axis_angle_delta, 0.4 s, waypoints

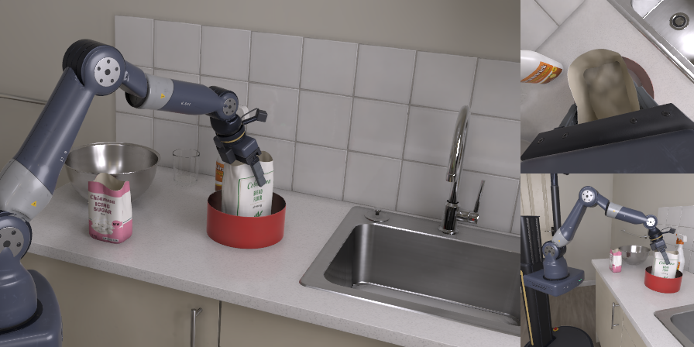R 672 207 152, 45 15 -88, 32 -95 0, 76. Camera -10 -1306 762, 40 85 -34, 91 -41 6

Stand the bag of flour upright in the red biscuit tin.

position: -0.1 0.0 0.0; rotation: -0.51 0.86 -0.07 0.2; gripper: 10.8
